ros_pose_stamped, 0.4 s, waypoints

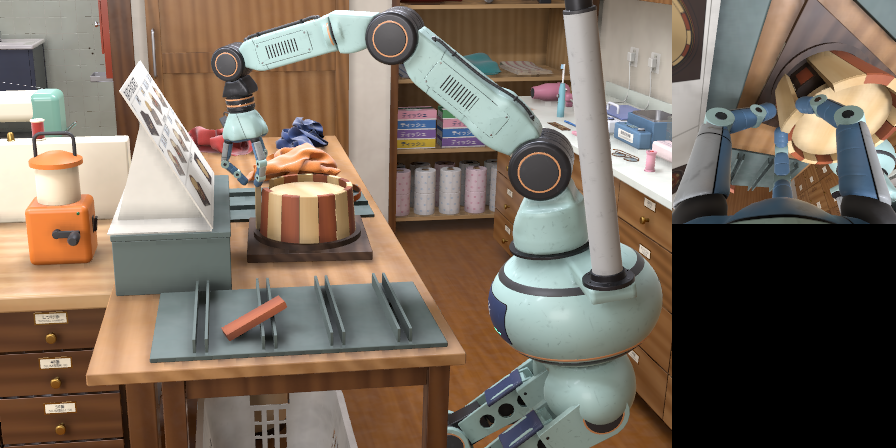R 536 -177 148, -13 0 -99, -99 -6 13, 31, tips 0 -19 143, 24 10 145, -23 9 145. Base. Camera 374 1690 633, -1 -95 -30, -100 1 0
pose: {position: {x: 0.5356, y: -0.1769, z: 0.1485}, orientation: {x: 0.726, y: -0.685, z: -0.049, w: 0.046}}
gripper: {position: 0.0305}
thumb: {thumb_x: 0.0000, thumb_y: -0.0189, thumb_z: 0.1434}
index: {index_x: 0.0239, index_y: 0.0099, index_z: 0.1453}
middle: {middle_x: -0.0233, middle_y: 0.0091, middle_z: 0.1451}
base: {forward: 0.0000, left: 0.0000, turn_left: 0.000}

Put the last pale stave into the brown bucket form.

pose: {position: {x: 0.5303, y: -0.1779, z: 0.1423}, orientation: {x: 0.728, y: -0.681, z: -0.057, w: 0.057}}
gripper: {position: 0.0160}
thumb: {thumb_x: 0.0000, thumb_y: -0.0187, thumb_z: 0.1433}
index: {index_x: 0.0126, index_y: 0.0080, index_z: 0.1413}
middle: {middle_x: -0.0122, middle_y: 0.0073, middle_z: 0.1413}
base: {forward: -0.0001, left: 0.0002, turn_left: 0.000}
